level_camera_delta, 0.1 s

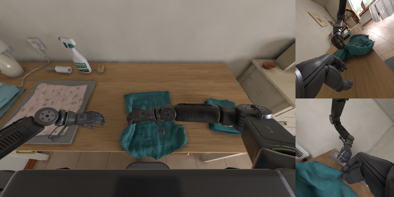R -87 512 215, -57 82 0, -82 -57 0, 0, tips 11 33 105, 19 41 105, 3 42 106, -11 38 102, -23 40 92. L -255 525 204, 21 98 4, -93 21 -30, 33, tips 13 -20 104, 17 -63 105, 3 -67 105, -10 -66 102, -23 -68 91. Base. Head 0 54. Camera 1403, 0 81 58, 100 0 0

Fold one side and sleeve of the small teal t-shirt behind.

R500500501500500500500t507536478i496478488m502488493r500500500l499501500 L501501502495490496502t500507501i500498500m500501500r500500500l500500500 B500500500
